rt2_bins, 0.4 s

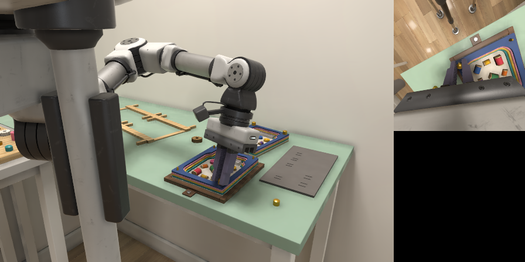R 377 -287 47, -21 15 -97, 58 82 0, 13. Base. Camera -205 -377 371, 91 23 -35, 25 -97 1

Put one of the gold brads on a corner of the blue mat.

0 128 128 126 128 128 128 190 128 128 128
